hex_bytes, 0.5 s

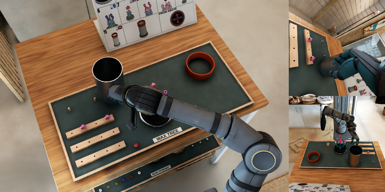R -85 830 435, 3 96 27, -85 -12 51, 19, tips 13 23 104, 20 55 106, 5 55 106. Base. Camera 968, 0 88 47, 100 1 0

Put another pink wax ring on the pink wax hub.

9E48D997A85A7BDC53C47800800800800800800800800800800800800
